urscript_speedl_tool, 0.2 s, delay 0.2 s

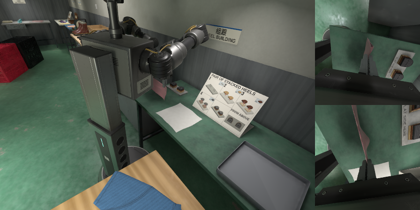R 72 571 1053, 1 100 1, 83 -1 56, 2. L -27 570 1201, 1 100 1, 83 -1 56, 2. Base. Camera 723, 2 59 81, 100 -3 0

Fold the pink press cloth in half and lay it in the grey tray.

speedl(in_tool([0.101, 0.151, -0.111, -0.32, 0.11, 0.00]), a=5) # right
rq_move(244) # right
speedl(in_tool([0.104, 0.151, -0.110, -0.38, 0.02, 0.00]), a=5) # left
rq_move(244) # left
set_base([0.000, 0.000, 0.00])
